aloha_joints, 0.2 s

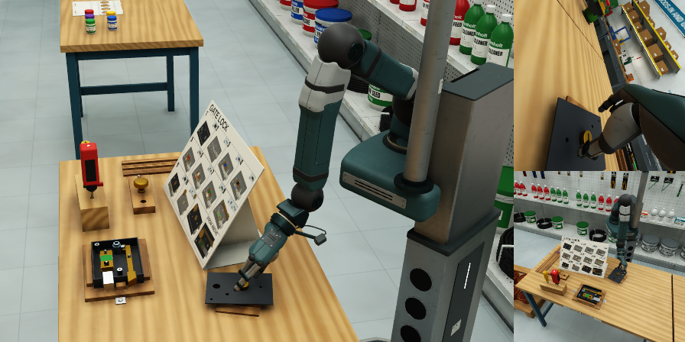R joints -80 48 128 -48 -27, 148 492 55, 32 25 -91, -20 96 19, 47, tips 15 5 126, 15 90 127, 6 44 70. Torso joints 695. Base. Camera -753 1470 1080, 59 -65 -48, -73 -69 3
[-1.398, 0.831, 2.242, -0.844, -0.473, 0.49, 0.015, 0.005, 0.126, 0.015, 0.090, 0.127, 0.006, 0.044, 0.070, 0.695, 0.000, 0.000, 0.000]

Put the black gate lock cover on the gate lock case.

[-1.423, 0.833, 2.220, -0.800, -0.851, 0.62, 0.015, -0.004, 0.124, 0.015, 0.097, 0.125, 0.006, 0.044, 0.075, 0.695, 0.000, 0.000, 0.000]
